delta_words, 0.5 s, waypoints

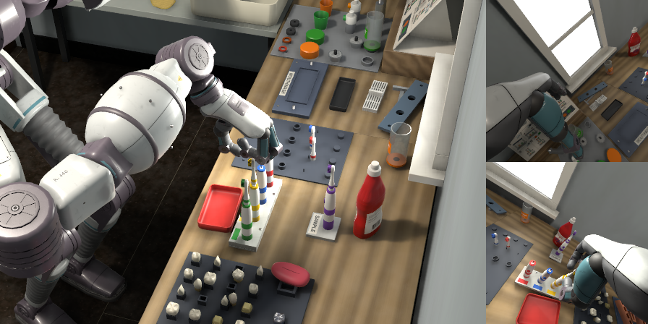R -10 1105 1190, -1 100 1, 92 1 -38, 10, tips 24 37 133, 26 81 136, 9 54 93. L 239 951 1745, 0 100 0, -83 0 55, 119, tips 21 13 152, 30 -130 154, 6 -130 154. Camera 1269, -1 68 73, 100 2 0

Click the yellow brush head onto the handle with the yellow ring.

R left 2 down 16 away 1 tipaway 0t500500500i499500500m500500500 L right 0
